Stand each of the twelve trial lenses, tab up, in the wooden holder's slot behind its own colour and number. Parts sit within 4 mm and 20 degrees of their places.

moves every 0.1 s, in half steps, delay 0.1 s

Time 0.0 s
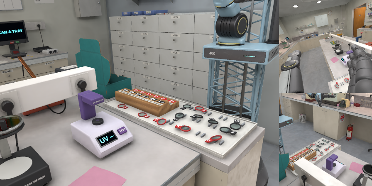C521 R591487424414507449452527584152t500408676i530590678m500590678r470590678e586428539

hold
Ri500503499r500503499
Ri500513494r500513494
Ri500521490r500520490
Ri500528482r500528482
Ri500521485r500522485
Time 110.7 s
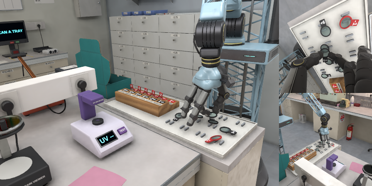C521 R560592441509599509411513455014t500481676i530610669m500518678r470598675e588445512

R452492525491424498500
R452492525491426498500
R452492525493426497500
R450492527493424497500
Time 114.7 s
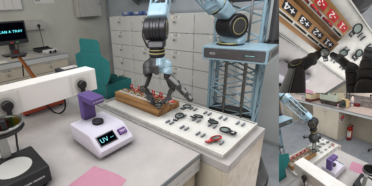C521 R516589464500600500599500486027t500474676i530620661m500524678r470625657e548452551

R500494484528494500500
R500502472542490498500
R501506467552490496500
R500510464556490494500
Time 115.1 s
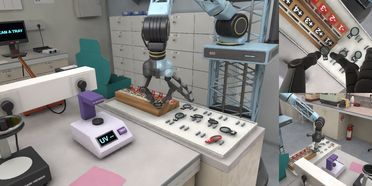C521 R516588461501597522600501491027t500474676i530624657m500524678r470625657e548456540

R500514464558490495500
R499516469552490496500
R502516476545492495500
R500514484535494498500
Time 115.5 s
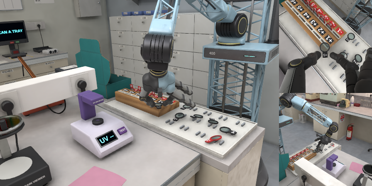C521 R516590455504581559600497498027t500474676i530625657m500524678r470625657e551483510

R501512493524496499500
R503508497513496500500
R500504500506498499500
hold
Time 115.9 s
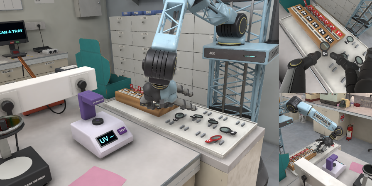C521 R516592454504573568600496499027t500474676i530625657m500524678r470625657e553491503

hold
R500498500
hold
hold
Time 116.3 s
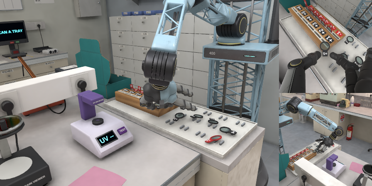C521 R516592454504573568600496499027t500474676i530625657m500524678r470625657e553491503

hold
R500504503
R501508506
R501510506
Rt500502500m500499500
